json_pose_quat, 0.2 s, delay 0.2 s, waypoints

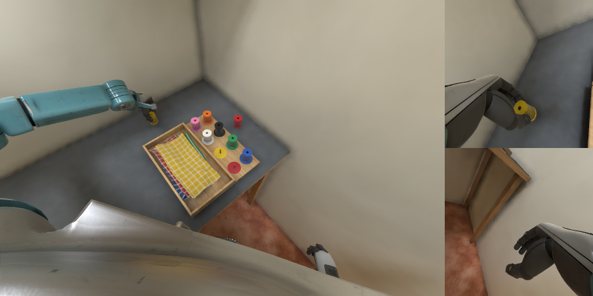R 201 -268 663, 10 0 -100, 100 0 10, 34, tips 15 22 125, 21 71 125, 4 71 126. L 526 433 825, 0 0 -100, -93 -37 0, 27, tips 15 -26 125, 21 -68 125, 4 -68 125. Base. Camera 128 19 1366, 51 15 -85, 27 -96 0
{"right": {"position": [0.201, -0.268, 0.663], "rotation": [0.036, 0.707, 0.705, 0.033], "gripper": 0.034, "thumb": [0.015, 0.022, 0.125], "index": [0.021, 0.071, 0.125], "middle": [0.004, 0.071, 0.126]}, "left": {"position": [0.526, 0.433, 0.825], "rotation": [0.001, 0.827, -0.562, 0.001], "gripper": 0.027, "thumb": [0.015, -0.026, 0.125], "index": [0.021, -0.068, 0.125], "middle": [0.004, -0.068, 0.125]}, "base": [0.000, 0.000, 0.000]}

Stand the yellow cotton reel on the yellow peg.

{"right": {"rotation": [0.032, 0.708, 0.705, 0.035], "thumb": [0.016, 0.022, 0.125], "middle": [0.004, 0.071, 0.125]}, "left": {"position": [0.525, 0.431, 0.849], "gripper": 0.012, "thumb": [0.016, -0.035, 0.122], "index": [0.021, -0.061, 0.123], "middle": [0.004, -0.066, 0.125]}}
